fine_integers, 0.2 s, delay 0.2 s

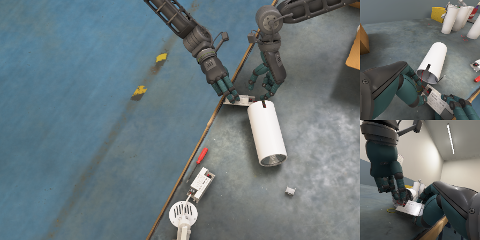R 471 211 33, 35 70 -63, 66 29 69, 34, tips 15 22 124, 23 72 125, 6 71 125, -10 43 56. L 441 276 54, 43 -36 -82, -27 -93 27, 17, tips 15 -24 124, 16 -69 125, 6 -43 73, -10 -40 65. Base. Camera 1242 498 1352, -42 -27 -87, -42 90 -8
47107,21148,3253,-12805,-25233,-13589,3424,1484,2205,12417,2327,7164,12548,601,7094,12487,-995,4340,5557,44058,27561,5368,27062,-2786,6979,1669,1546,-2443,12402,1555,-6903,12513,647,-4321,7329,-1003,-4000,6467,0,0,0

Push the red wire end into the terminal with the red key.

47073,21155,3250,-12798,-25252,-13572,1904,1625,4996,11525,2183,5703,12204,527,5742,11980,-994,4280,5582,44162,27832,5368,28156,-6768,7088,913,1536,-2928,12493,1563,-6079,12574,645,-4368,7470,-1003,-4003,6638,0,-10,-3
